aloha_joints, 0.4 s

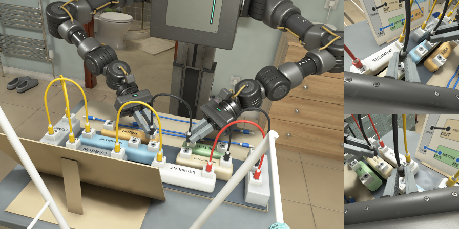R joints 78 28 -102 94 -7 -17 -95, 655 2 132, 55 71 -44, 79 -61 0, 14. L joints 82 43 -106 100 -9 -12 -94, 651 127 133, 58 -65 -50, -75 -67 0, 14. Torso joints 783. Base. Camera 1370 210 648, -83 -17 -53, -25 96 9
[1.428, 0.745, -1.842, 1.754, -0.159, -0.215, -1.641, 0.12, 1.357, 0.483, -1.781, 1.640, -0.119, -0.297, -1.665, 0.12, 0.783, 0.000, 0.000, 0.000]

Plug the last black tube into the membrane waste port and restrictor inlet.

[1.408, 0.746, -1.840, 1.746, -0.130, -0.217, -1.660, 0.00, 1.336, 0.471, -1.781, 1.629, -0.084, -0.311, -1.692, 0.00, 0.783, 0.000, 0.000, 0.000]
